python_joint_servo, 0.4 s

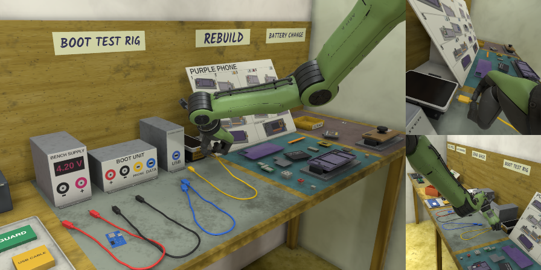R joints 9 36 68 -99 151, 353 -564 38, 18 -33 -93, -92 -40 -4, 0, tips 18 37 107, 20 52 108, 6 44 67, -10 42 59. Torso joints 810. Base. Camera 571 377 426, -19 -93 -32, -98 20 0
arm.servo_j([0.158, 0.625, 1.185, -1.736, 2.642])
arm.gripper.move(0.000)
arm.move_thumb(0.018, 0.037, 0.107)
arm.move_index(0.020, 0.052, 0.108)
arm.move_middle(0.006, 0.044, 0.067)
arm.move_ring(-0.010, 0.042, 0.059)
torso.move(0.810)
base.move(0.000, 0.000, 0.000)

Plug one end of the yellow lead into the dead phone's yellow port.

arm.servo_j([0.160, 0.626, 1.179, -1.732, 2.641])
arm.move_thumb(0.018, 0.040, 0.104)
arm.move_index(0.020, 0.049, 0.106)
